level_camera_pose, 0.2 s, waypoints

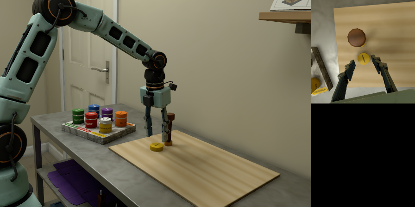R 24 375 988, 9 99 12, 79 1 -61, 61. Base. Camera 450, 1 25 97, 100 -5 0
R506594497509599512579501439061 B500500500

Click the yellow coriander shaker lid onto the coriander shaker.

R506596497509599512579500438061 B501501500
